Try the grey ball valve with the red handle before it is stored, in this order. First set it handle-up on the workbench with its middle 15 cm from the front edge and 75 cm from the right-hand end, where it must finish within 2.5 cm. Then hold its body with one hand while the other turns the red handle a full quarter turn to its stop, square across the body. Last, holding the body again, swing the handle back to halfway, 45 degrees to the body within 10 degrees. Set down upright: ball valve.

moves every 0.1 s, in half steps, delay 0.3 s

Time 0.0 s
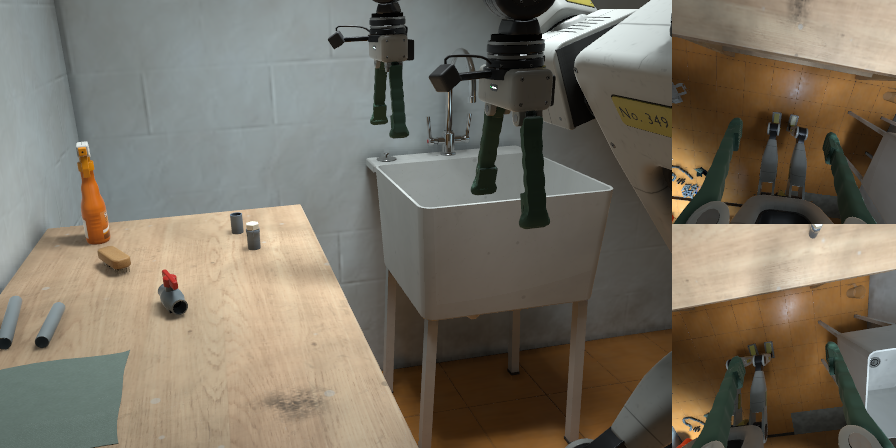C520 R521559536500600500480500598124e572468590 L550564432500600500480500598124e572482363

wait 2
R499500502
R497498505499500502500
R494498509499502502500
R495498511497504503500
R492498514e515500512
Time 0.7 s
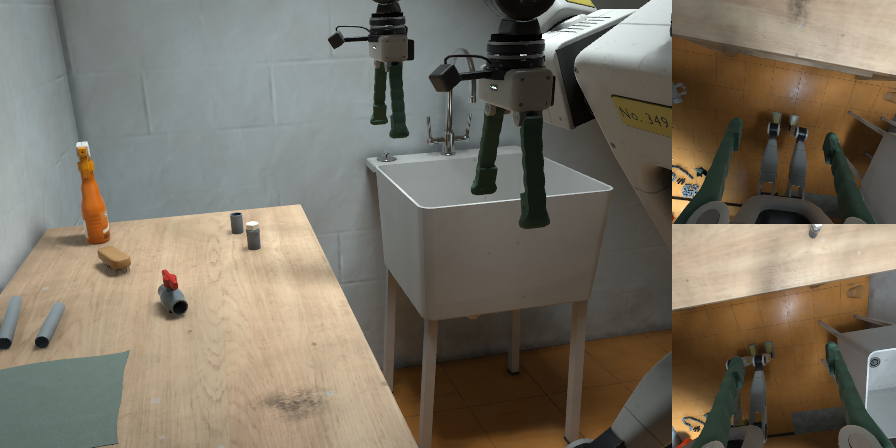C520 R521559537500600500480500598124e572469590 L550564432500600500480500598124e572482363

R491496518497502505500e518498511
R489496520498504506500e519502515
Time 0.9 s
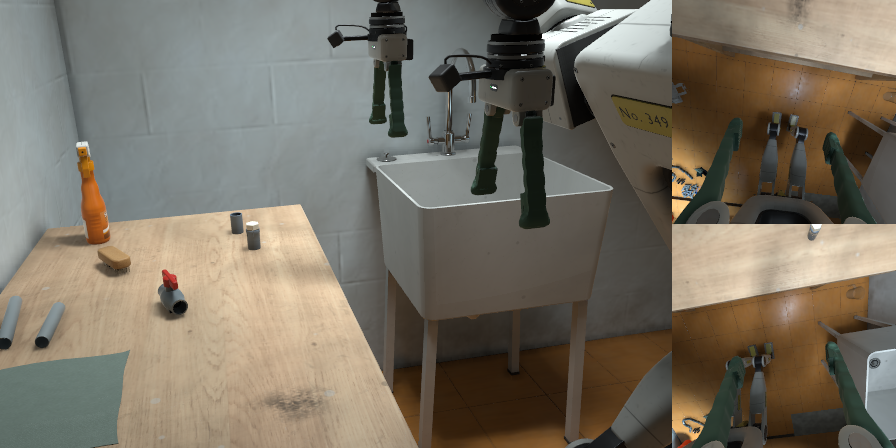C520 R520559538499600500481500598124e573469592 L550564432500600500480500598124e572482363

R487496524496506507500e518506519
R486496527496506507500e521506522
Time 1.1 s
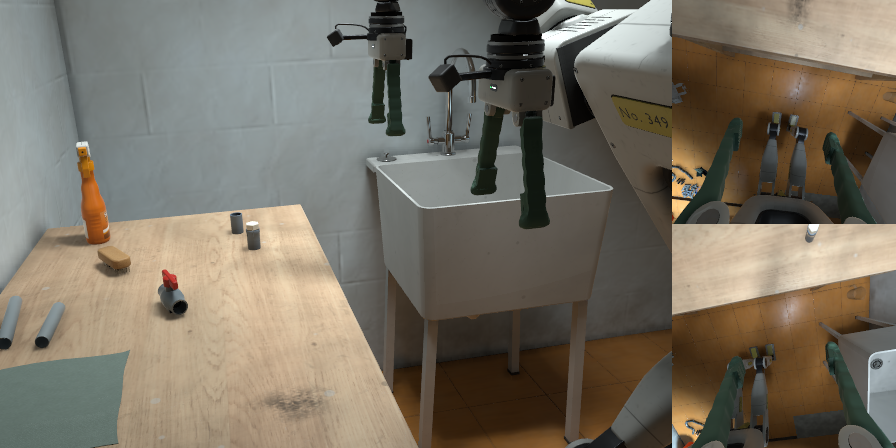C520 R519559540498600498482501598124e575469593 L550564432500600500480500598124e572482363

R486494529496506507500e523508523
R485496531495506509500e525510523
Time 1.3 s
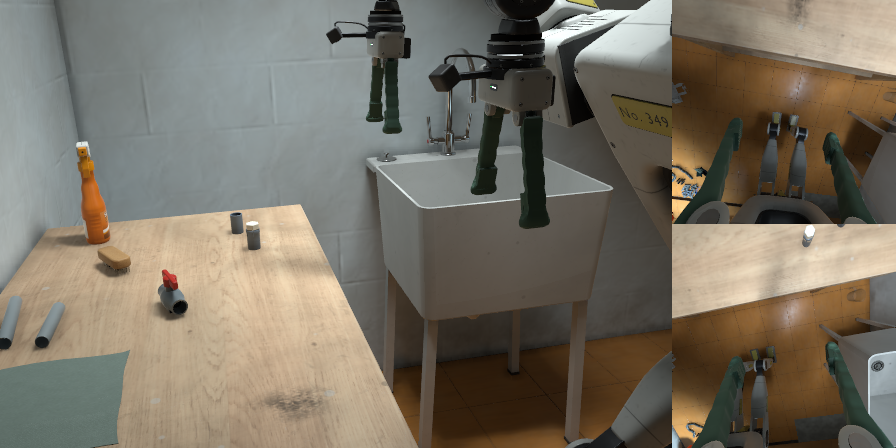C520 R518558542495600497484502599124e577470595 L550565432500600500480500598124e572482363

R485496533495506509500e528510526
R486498536494506509500e530512529
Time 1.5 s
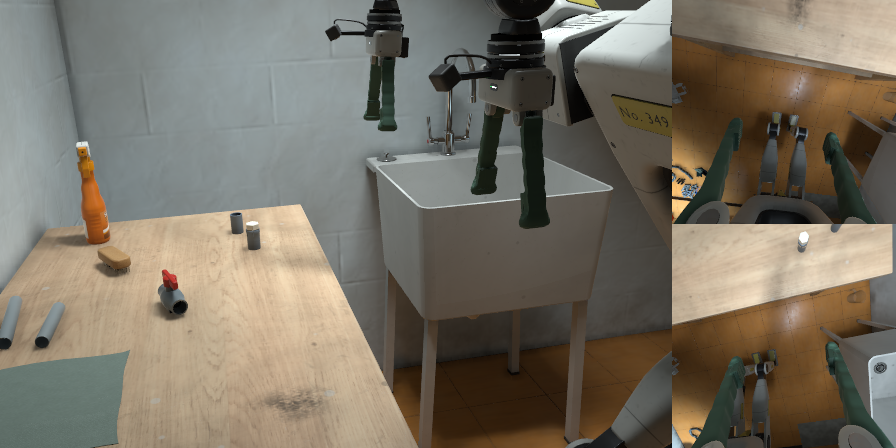C520 R516558545492600495486504599124e580471598 L550564432500600500480500598124e572482363

R483500539493506511500e529516531
R483500541493506511500e530520533
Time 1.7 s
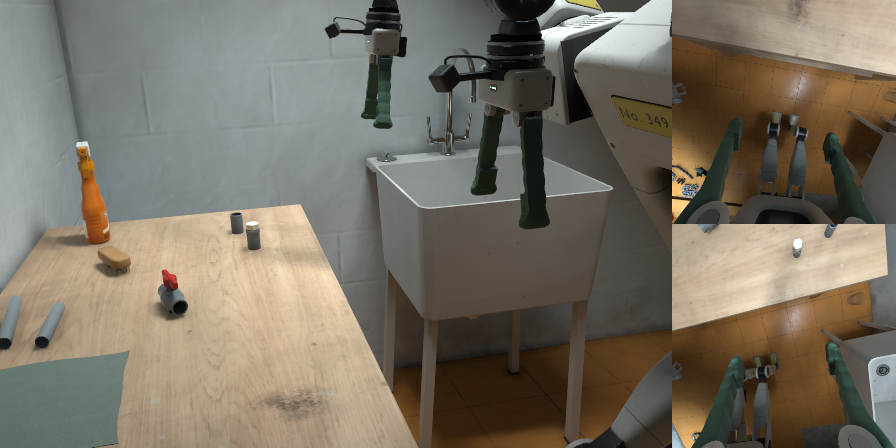C520 R515557548490599494488505599124e581471599 L550565432500600500480500598124e572482363

R485502541493508511500e531522531
R485504541493508511500e531524531
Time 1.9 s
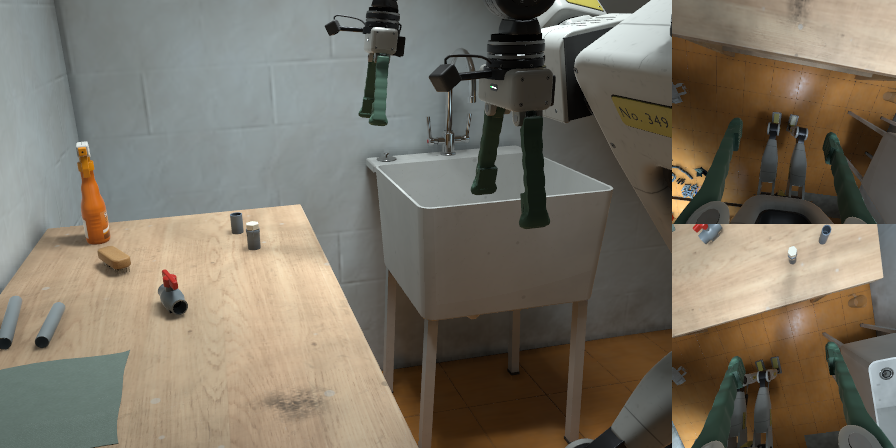C520 R513557553485599491490508599124e586474604 L550564432500600500480500598124e572482363

R483504541493508512500e530528533
R483506541493508512500e530532535
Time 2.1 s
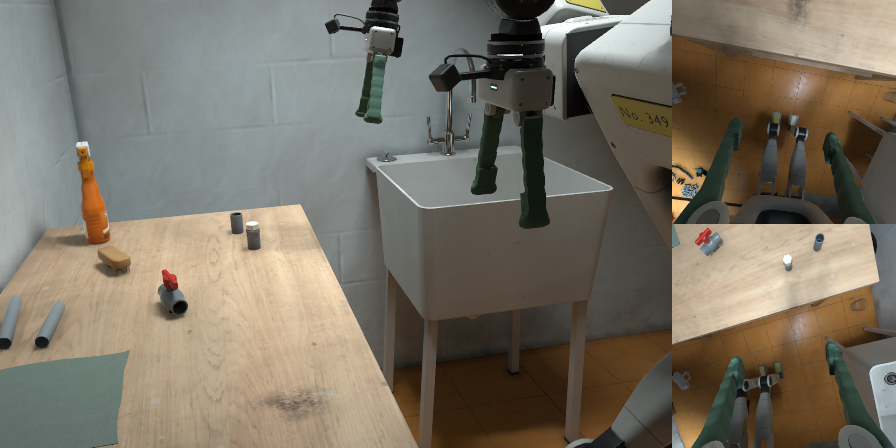C520 R512557556482598489492510599124e588475606 L550564432500600500480500598124e572482363

R485510540491506512500e530534533
R484514537491506512500e529536532
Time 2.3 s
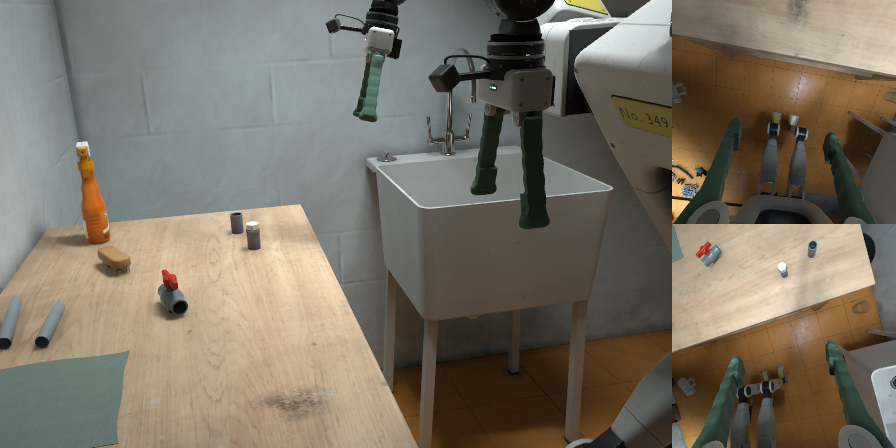C520 R510557561478597487494512599124e591478610 L550564432500600500480500598124e572482363

R482516535491506512500e525540531
R483520533491506512500e523544531
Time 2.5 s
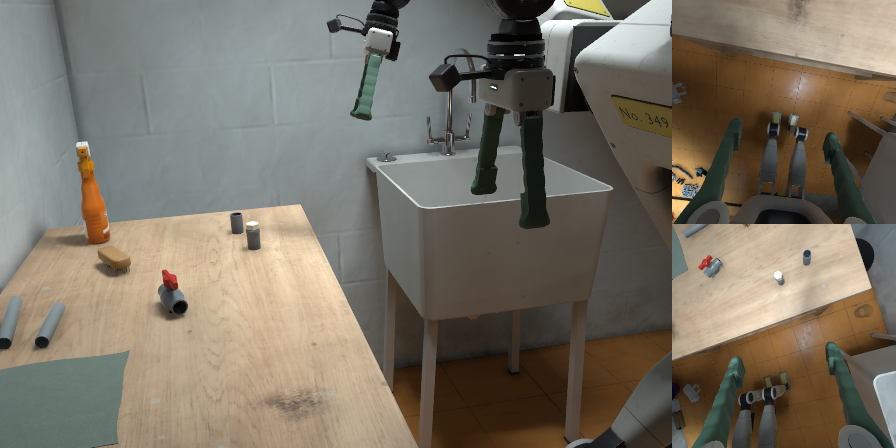C520 R508558566472595483497516599124e596483615 L550564432500600500480500598124e572482363

R482522530491506512500e521548530
R481524526489506511500e517550529
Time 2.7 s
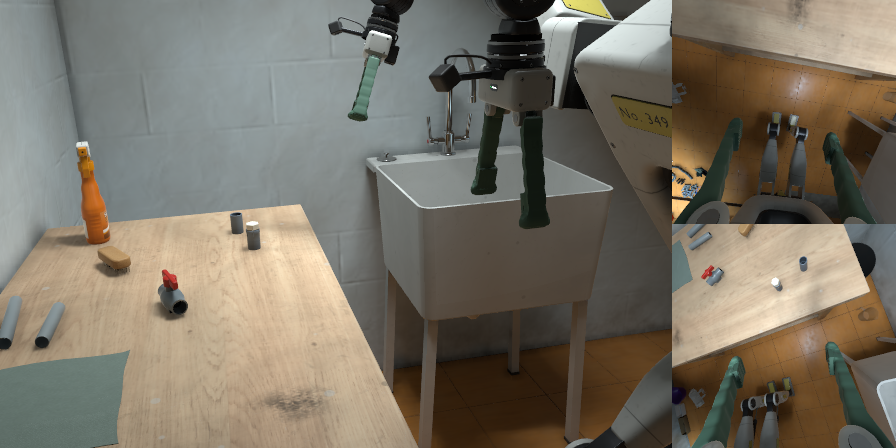C520 R506560570467592480498520598124e599488619 L550564432500600500480500598124e572482363

R480528520489504510500e513552528
R479530515491504512500e510556525
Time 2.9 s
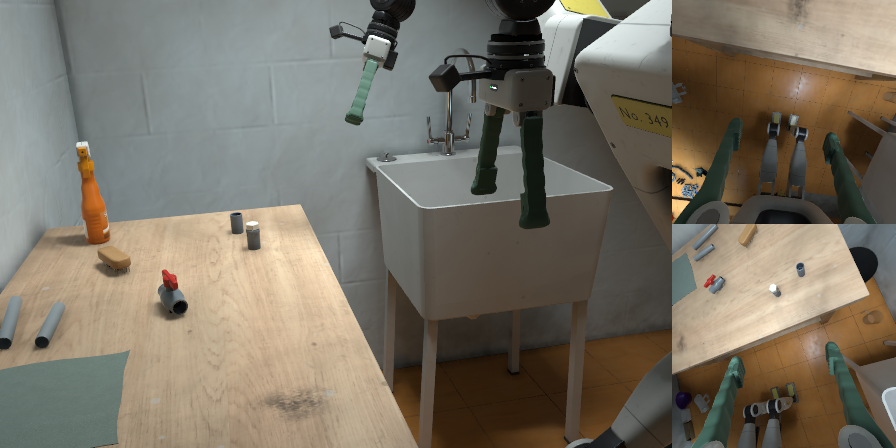C520 R504562573464591478499523597124e600490621 L550564432500600500480500598124e572482363

R479532509491502512500
R477532502491502510500
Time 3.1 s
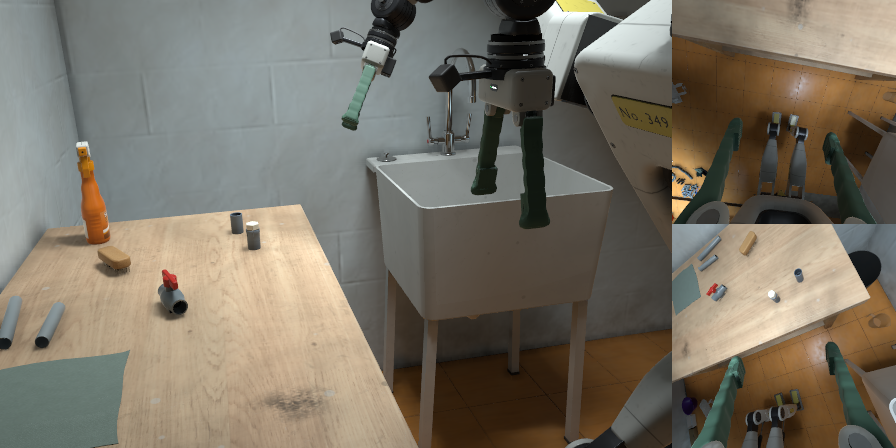C520 R502565576459587474500529596124e603499626 L550564432500600500480500598124e572482363

R474534497491502510500e495556517
R472534490491500510500e490560516
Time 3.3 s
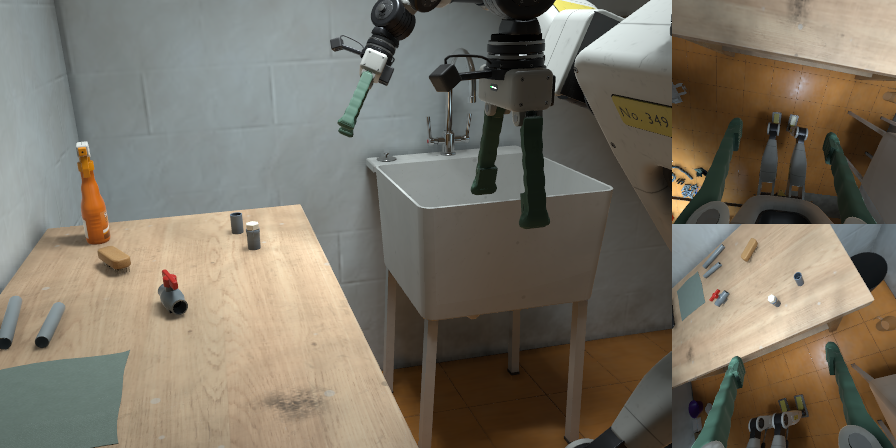C520 R500568578456585472500531595124e603502627 L550564432500600500480500598124e572482363

R471534484491498510500e488558513
R471534478491498510500e485558510
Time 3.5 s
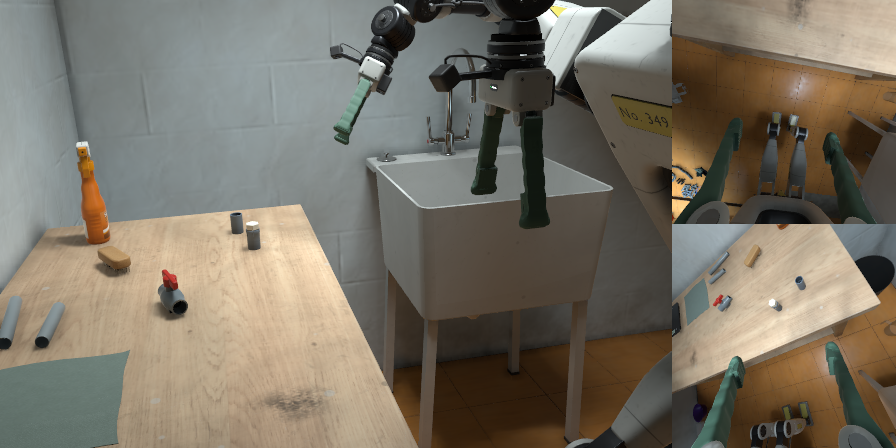C520 R497572578452582469499536593124e603511630 L550564432500600500480500598124e572482363

R468532471493498511500e480554507
R468532465493496511500e473548501
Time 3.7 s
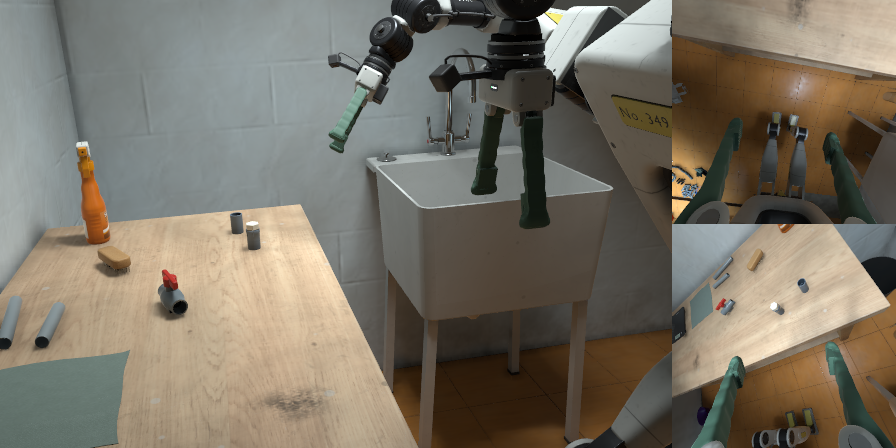C520 R494576577449579465497539592124e602518632 L550564432500600500480500598124e572482363

R468530458494494509500e469546500
R467526454495494509500e467544499
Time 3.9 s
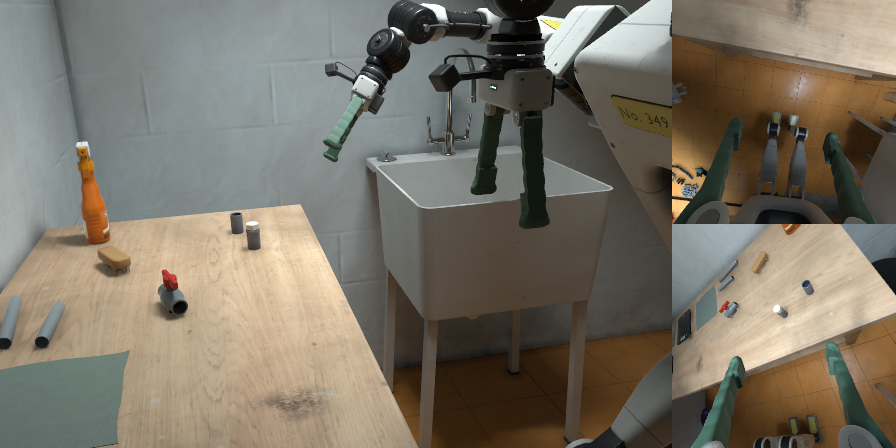C520 R491579575447576463495541591124e601521632 L550564432500600500480500598124e572482363

R468524450497494510500e464540496
R468520448497494510500e465532493
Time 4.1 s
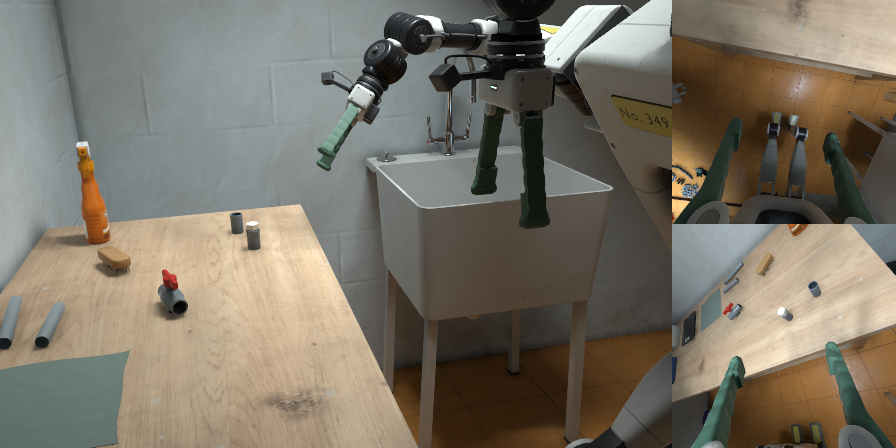C520 R487583570445572459491544589124e596529633 L550564432500600500480500598124e572482363

R469518444499494510500
R470516442499492510500
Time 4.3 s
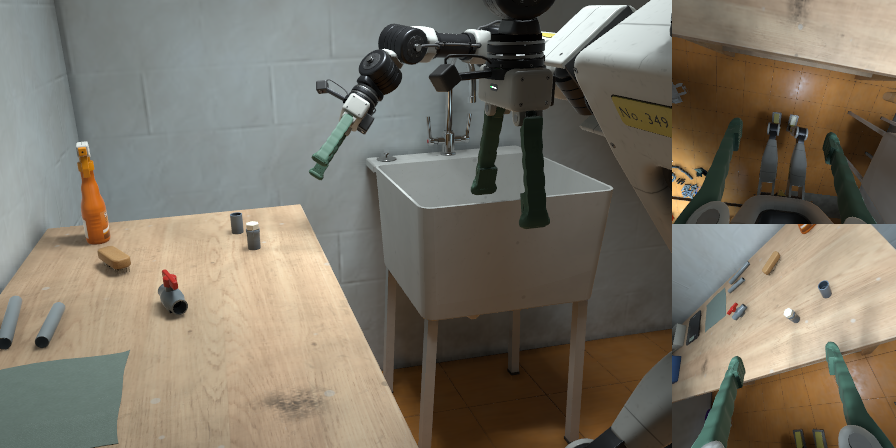C520 R484585566444571457489545589124e594532633 L550564432500600500480500598124e572482363

R470512440499492510500e458522487 Le499500502
R472510441502492509500e454512486
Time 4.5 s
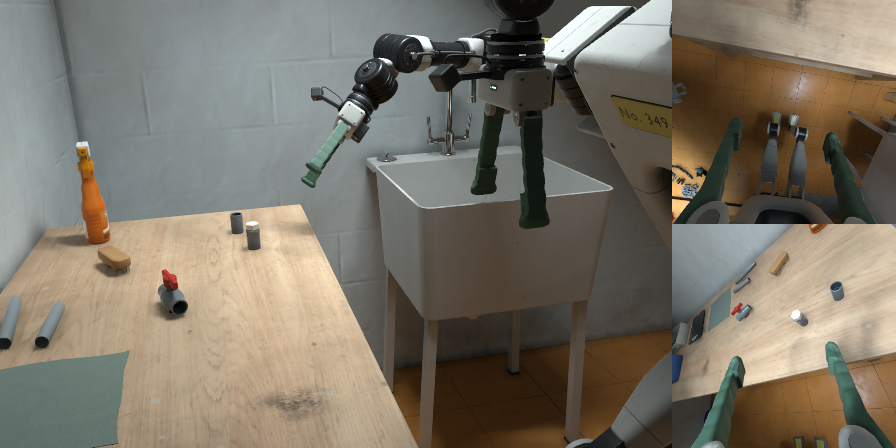C520 R480588560442568455485545588124e590536632 L550564432500600500480500598124e572482363

R471506432503490511500e451510483
R469506423505490514500e442510476
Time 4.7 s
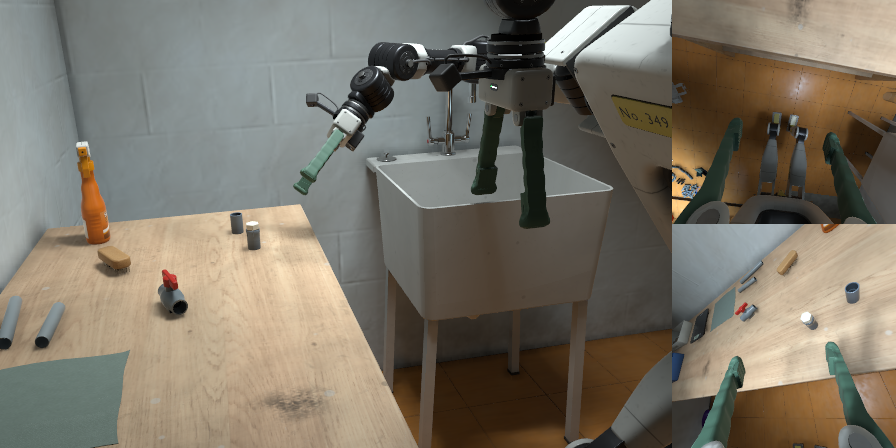C520 R477590553441566453480545587124e585540631 L550564432500600500480500598124e572482363

R472504435507492512500e450504478
R480504445508492510500e454500477
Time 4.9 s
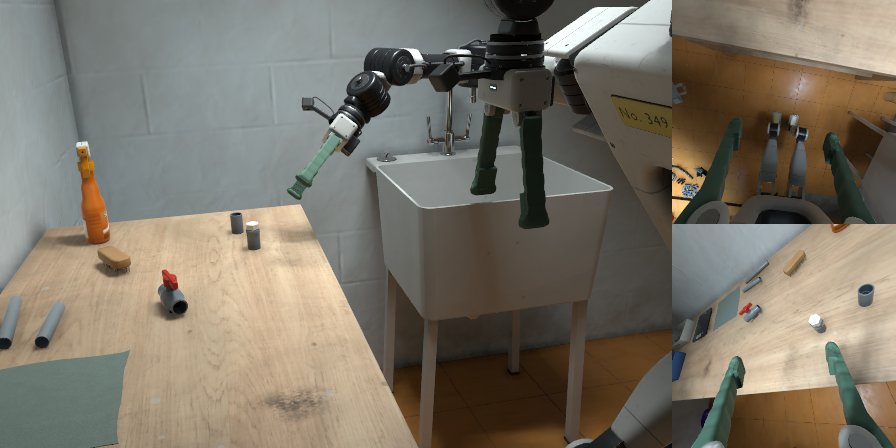C520 R474591547440564451476544587124e578542628 L550564432500600500480500598124e572482363

R480498449506492510500e458496478
R482498452506492510500e462492479
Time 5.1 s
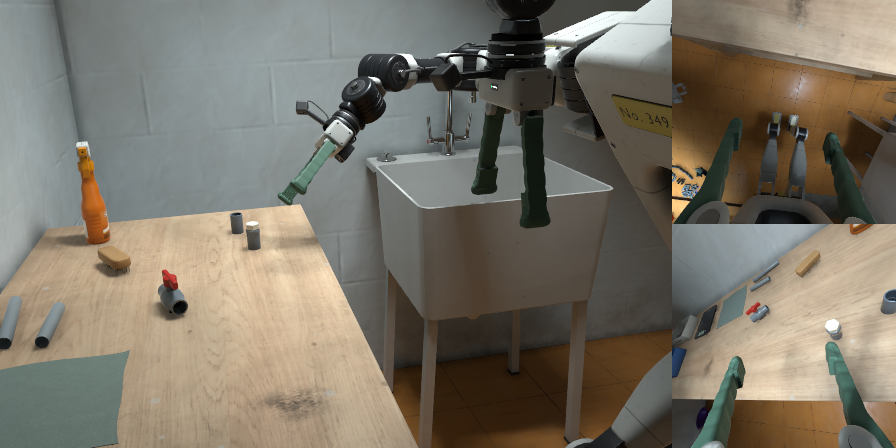C520 R471591540439562450472541587124e575542627 L550564432500600500480500598124e572482363

R483496454508492510500e463492478
R485496457510492511500e464486478
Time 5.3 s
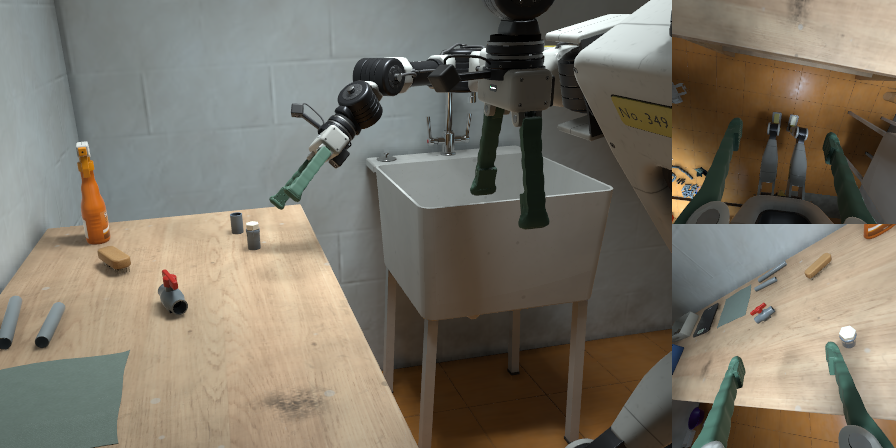C520 R468591534439561450467537587124e570542624 L550565432500600500480500598124e572482363

R486496459510494509500e464482478
R485492463508494508500e468484479
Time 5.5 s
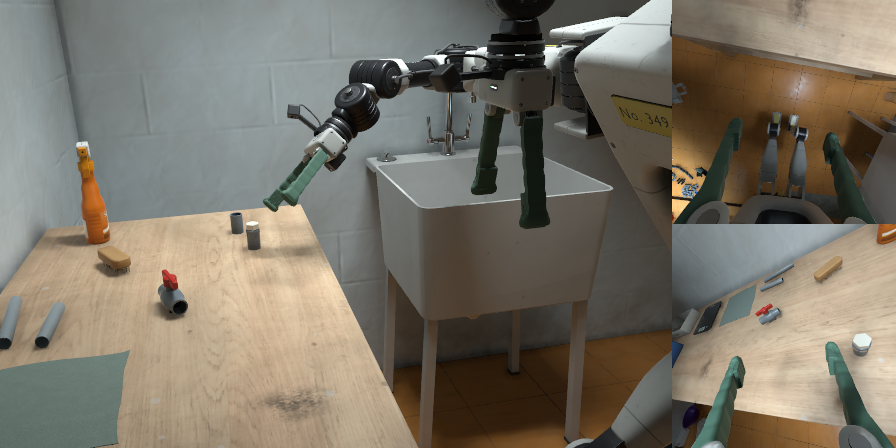C520 R466591527438560450462533586124e564541621 L550564432500600500480500598124e572482363

R488492468508494510500e474480481
R489492470510494511500e475480479
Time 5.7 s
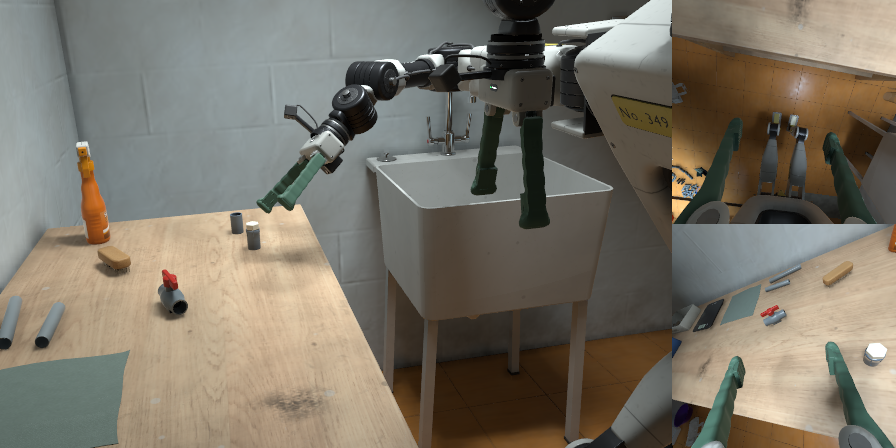C520 R465591524437560450459529587124e562540620 L550565432500600500480500598124e572482363

R488492474510496509500e476484483
R489492478508496508500e480480480
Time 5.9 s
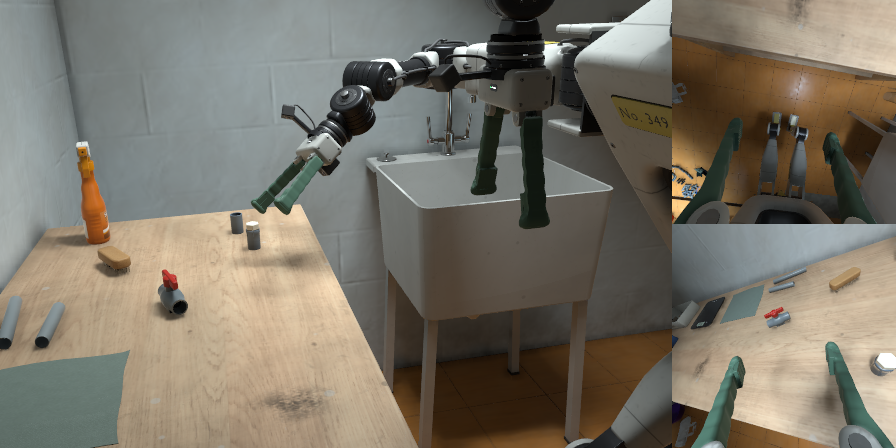C520 R463590519436559451457525587124e558538617 L550564432500600500480500598124e572482363

R489492480508496508500e482478483
R492494483509496506500e481478485
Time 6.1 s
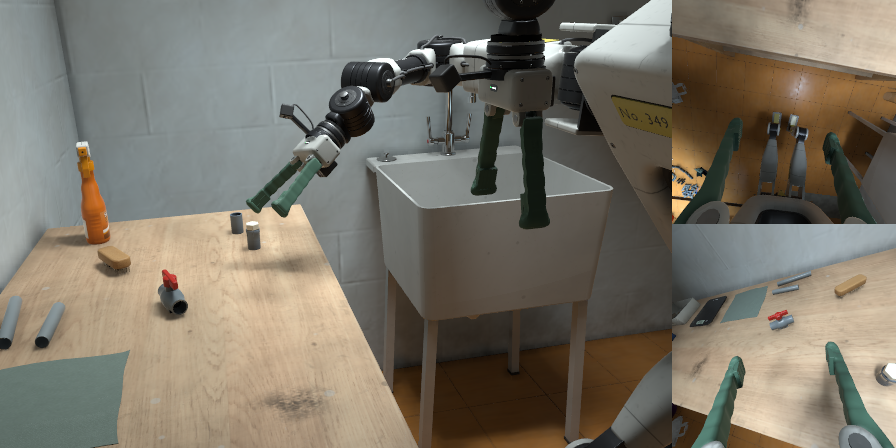C520 R462589515435558452453519586124e554535614 L550565432500600500480500598124e572482363

R492492485509498506500e483482485
R490492489508498508500e487484488
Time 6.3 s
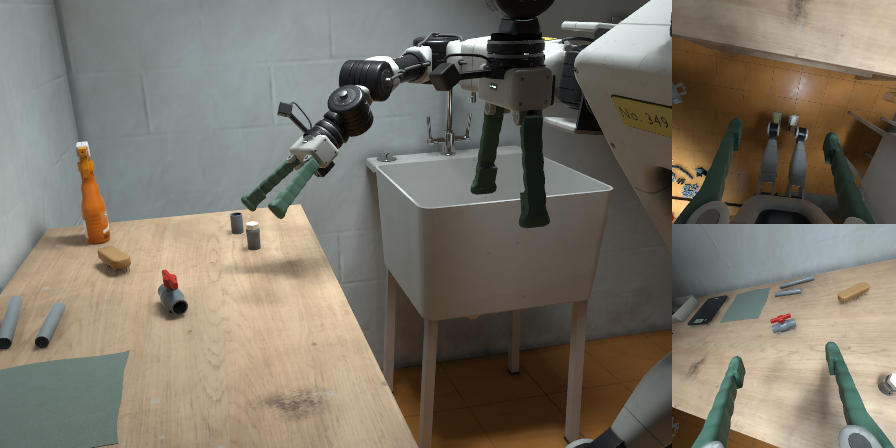C520 R460588513434558453451515586124e552532612 L550564432500600500480500598124e572482363

R492494490507498506500e487486488
R494496492505498505500e489484489
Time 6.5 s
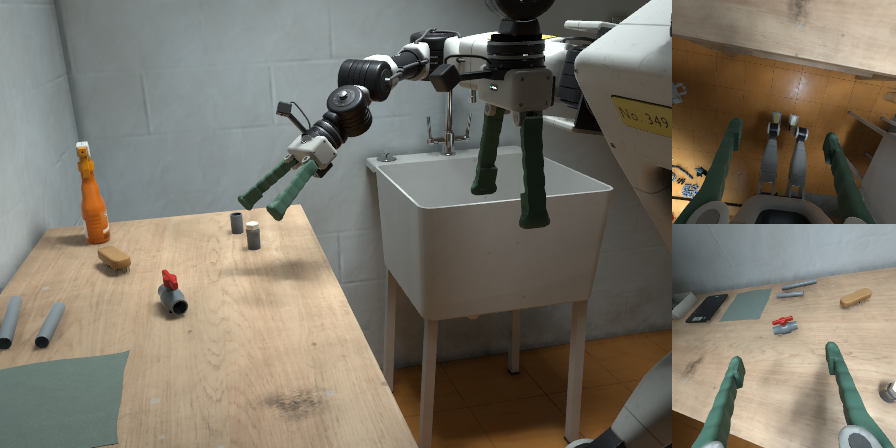C520 R459587511433557454450511586124e551530611 L550564432500600500480500598124e572481363

R496494493505498505500
R495492495505500505500
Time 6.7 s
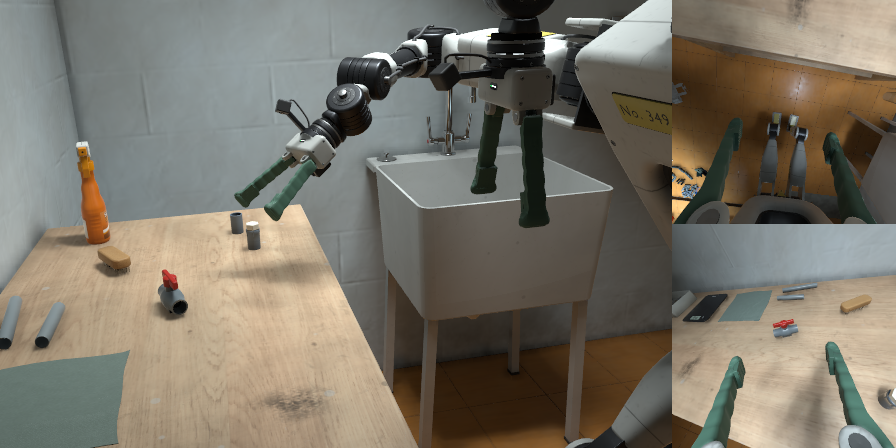C520 R458586510432557454449507586124e550529610 L550564432500600500480500598124e572481363

R497496497503500503500
R496498499504500501500e499490496
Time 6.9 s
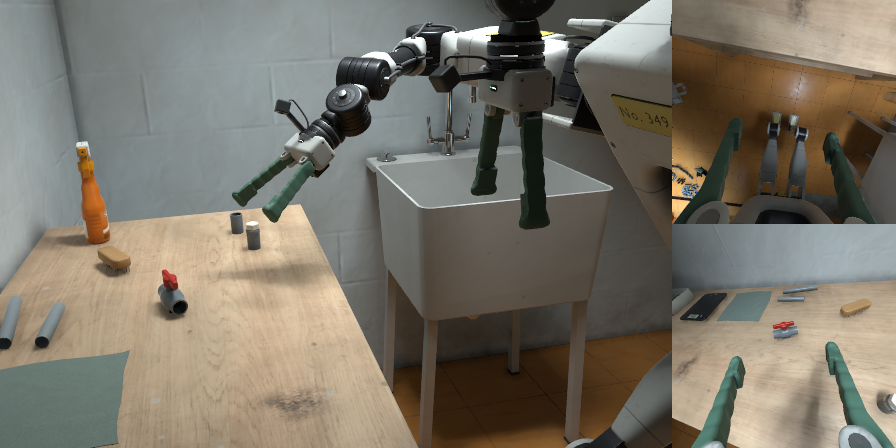C520 R457586509431556455448504585124e549527608 L550565432500600500480500598124e572482363

Re497488495
R499498498
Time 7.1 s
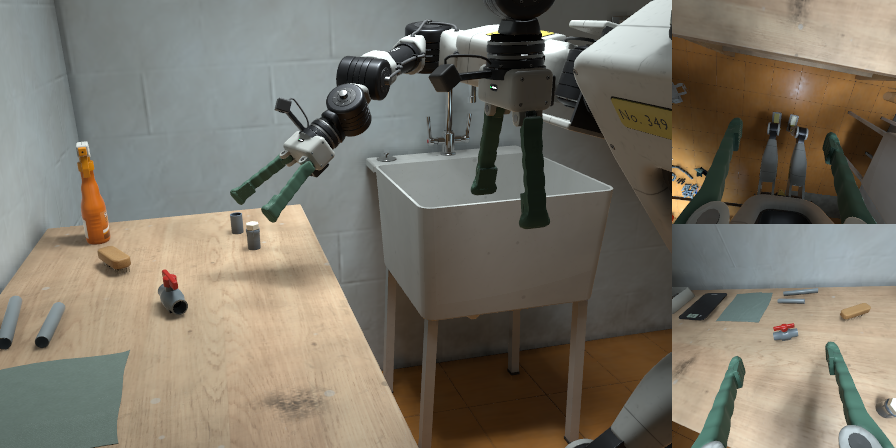C520 R457585509430556456448502586124e548527608 L550564432500600500480500598124e572482363

hold
hold
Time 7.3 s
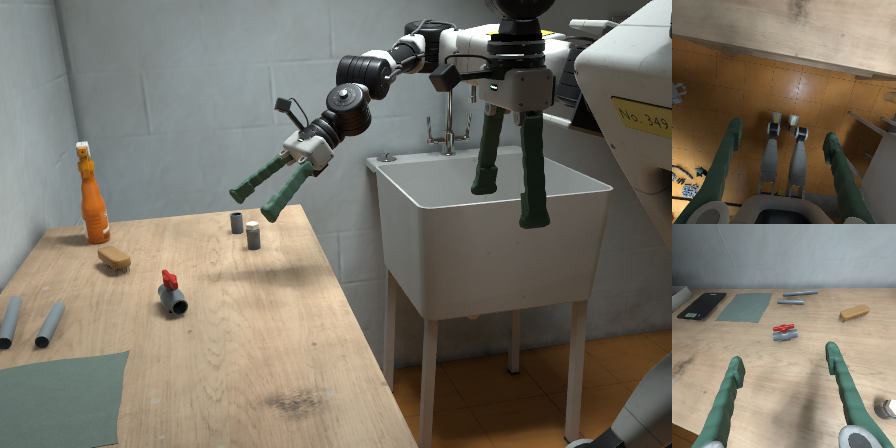C520 R457585509429556457448500585124e548525607 L550564432500600500480500598124e572481363

R498500499499498502486 L500500500500494500460
R493506496 L500500500500464500460e514484502
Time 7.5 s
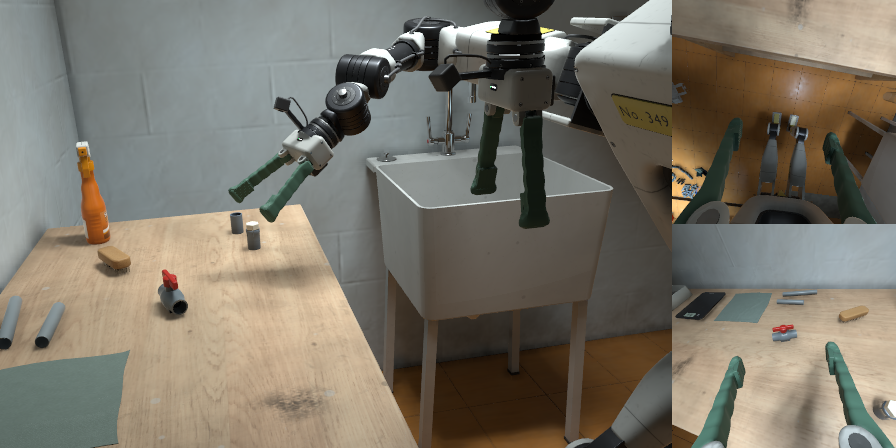C520 R457585508429556457448500586124e547525607 L550564432500600500480500598124e572482363

R486514490500500500500 L500500500500430500460
R470524482 L500498500500414500460
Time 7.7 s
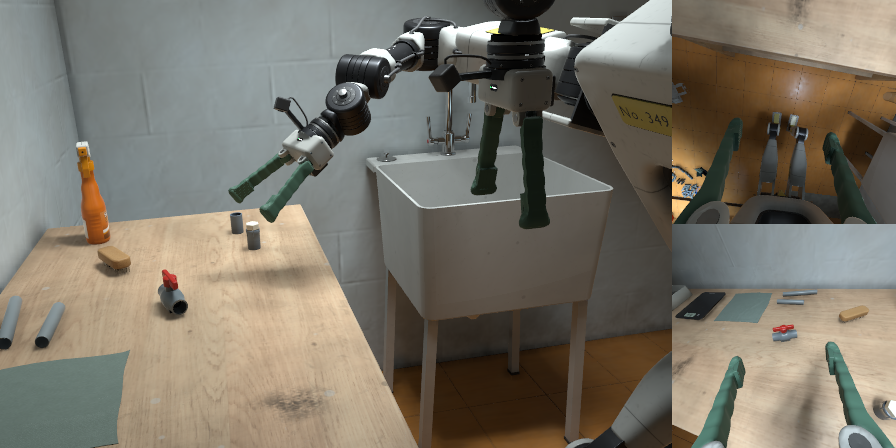C520 R457585508429556457448500585124e548525607 L550564432500600500480500598124e572482363

R453534473 L500500500500412500460e506492500
R443546466e455510451 L498502499500410500460e514482502
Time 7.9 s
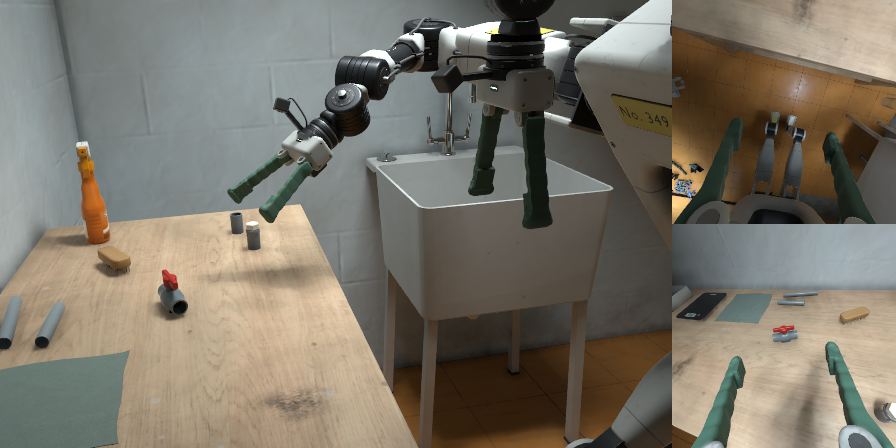C520 R456586508429556456447500585121e547526607 L550565432500600500469500595121e573480363

R438550463 L500500500500408500465
R436550460 L500500500500406500500
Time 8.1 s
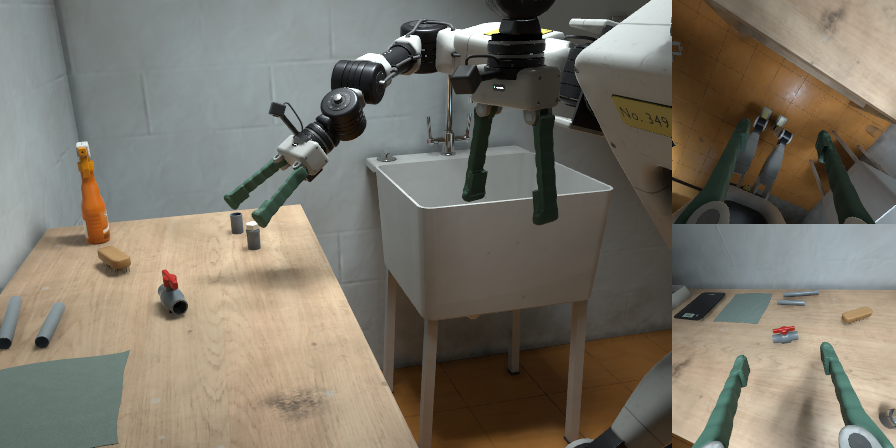C520 R452589505429556457448500585110e542527602 L550564432500600500433500575088e574480364

R440548461 L500500500500404500500
R452538471 L500500500500406500500e499504498
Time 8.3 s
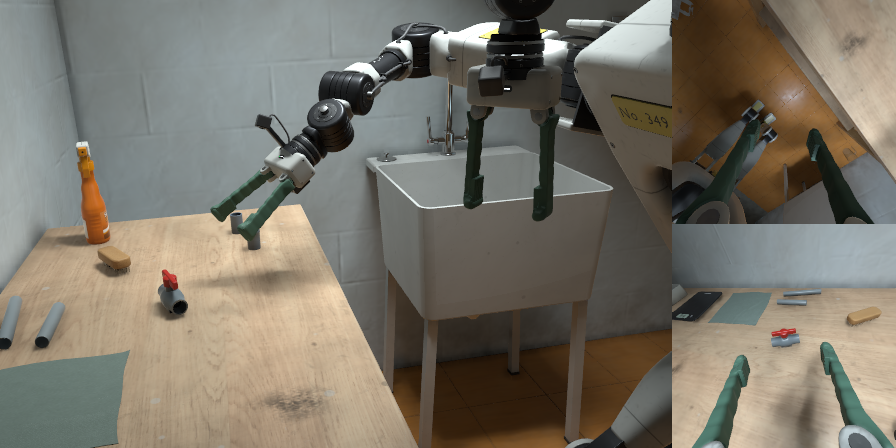C520 R447593502430556456448500585110e540528599 L550565432500600500417500555067e574478364

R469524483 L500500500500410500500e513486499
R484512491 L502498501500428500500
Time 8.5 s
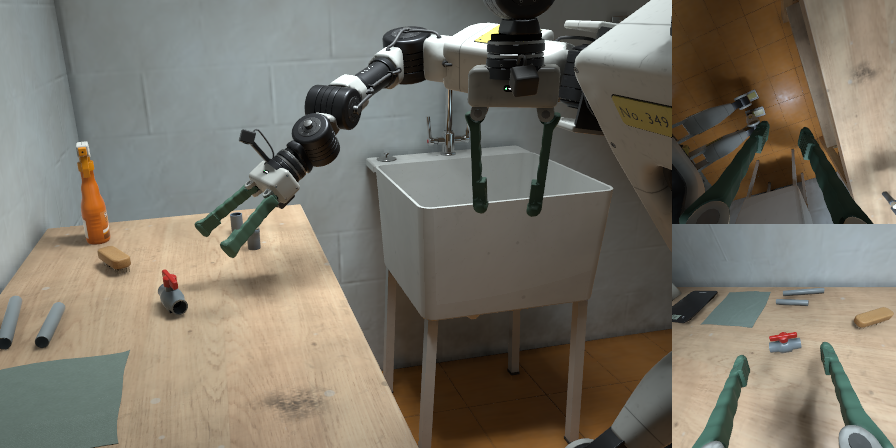C520 R440598498430556456448500585110e534531593 L550564432500600500403500523046e573480364

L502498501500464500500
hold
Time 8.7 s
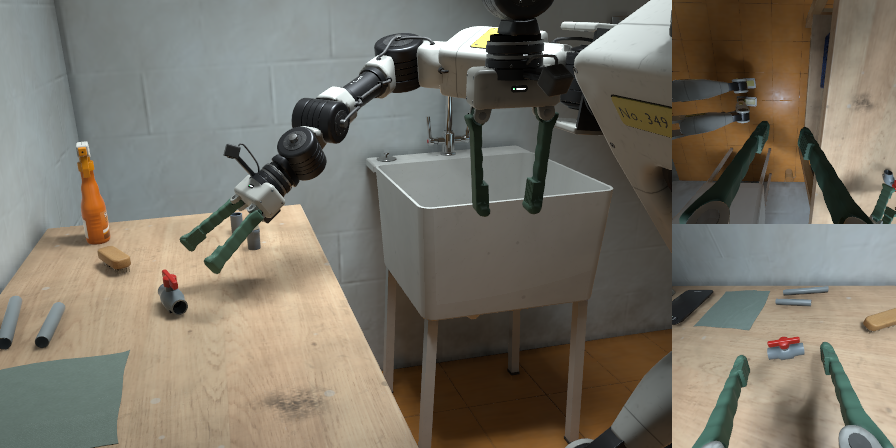C520 R433604494430556456447500585110e530534586 L549565432500600500402500478046e574479364

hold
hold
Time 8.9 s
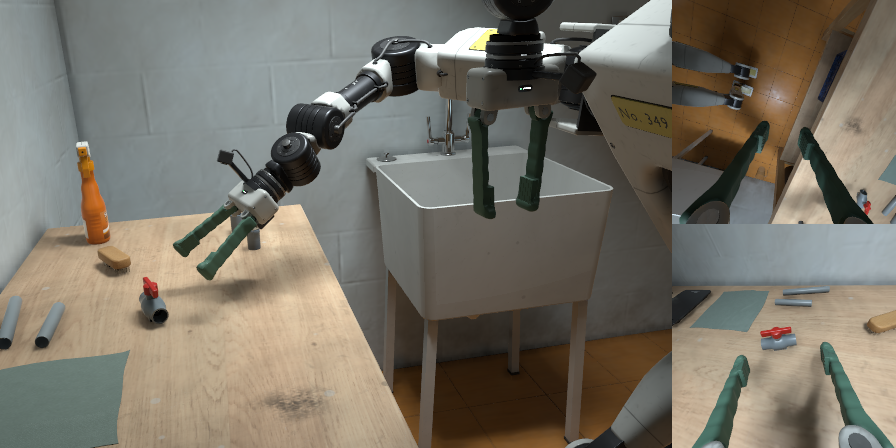C520 R432604493429556456448500585110e530534585 L550564432500600500409500459046e574479364

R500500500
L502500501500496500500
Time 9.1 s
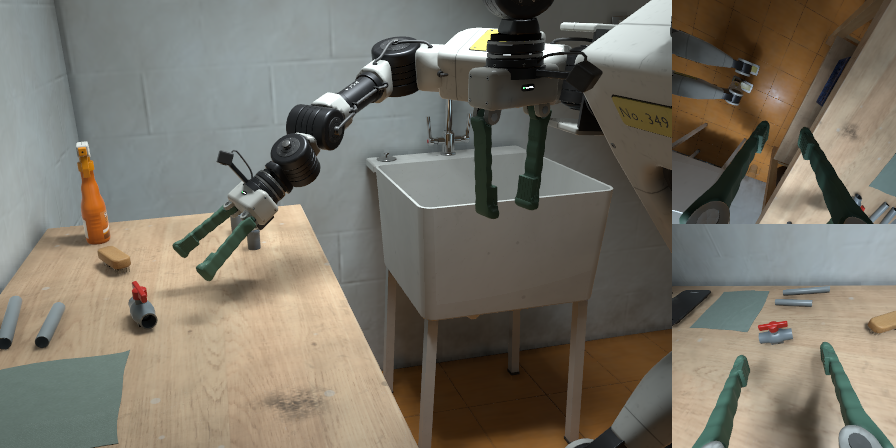C520 R432604493429556456448500585110e530535585 L550564432500600500411500455046e574479364

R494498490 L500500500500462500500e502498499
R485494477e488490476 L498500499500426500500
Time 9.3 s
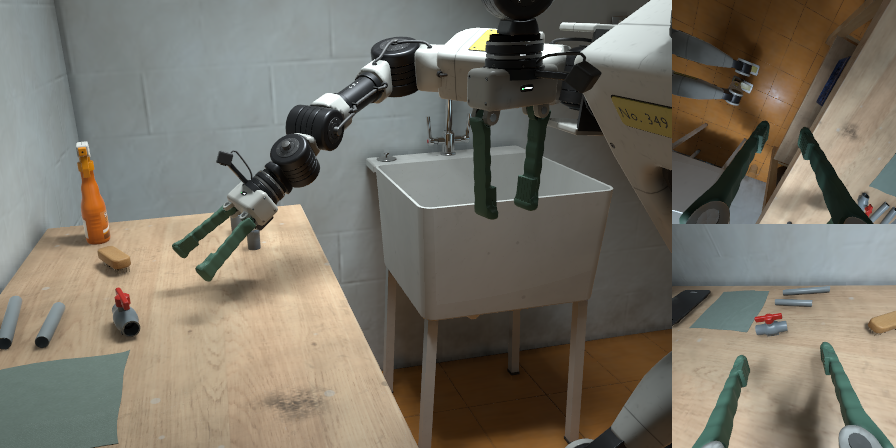C520 R432604493429556457448500585110e530535585 L550564432500600500410500455046e574479364

R470492459500502500500 L498500499500408500500
R458494447500504500500 L500500500499404502500e494508498
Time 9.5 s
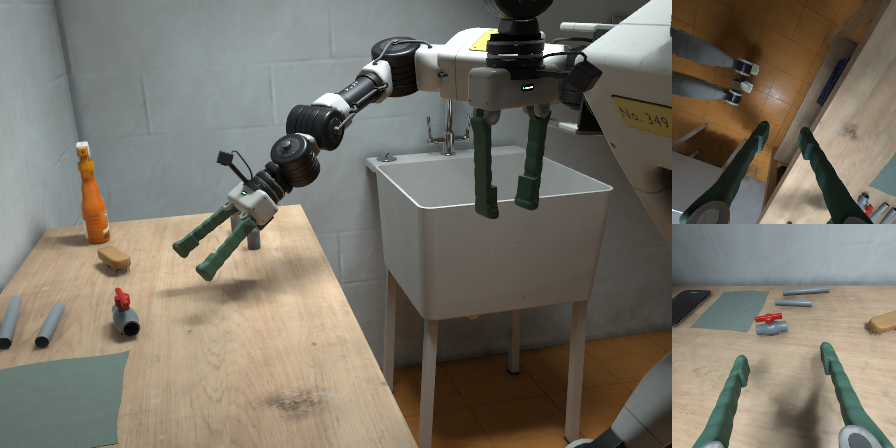C520 R432604493429556457448500585110e529535584 L550564432500600500413500451046e574479364

R462502455 L501502498500406500500e508490500
R474508474 L500500500500412500500
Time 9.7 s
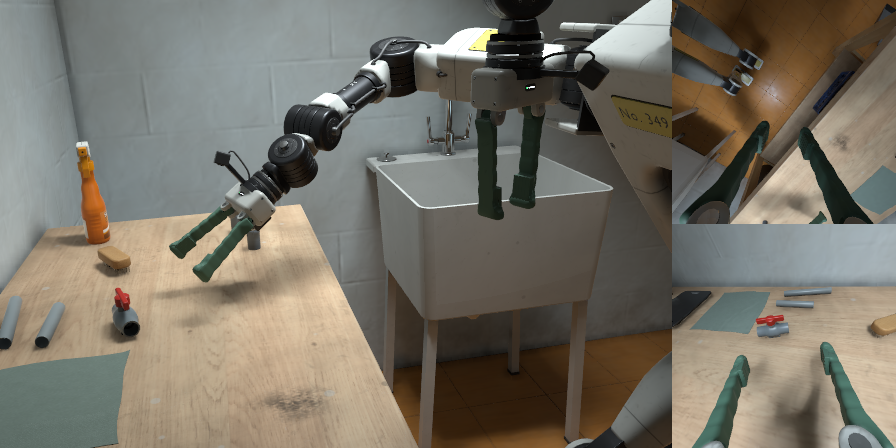C520 R430604491429556456448500585110e528534582 L550564432500600500427500432046e574479364

R486506490 L501498502500440500500
L501500502500474500500
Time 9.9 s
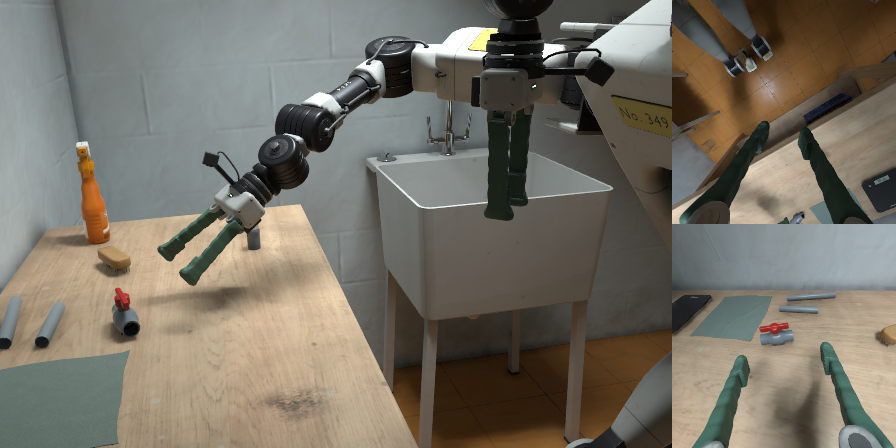C520 R425603484429556457449500586110e524534573 L550564432500600500464500407046e574479364

hold
R500500500
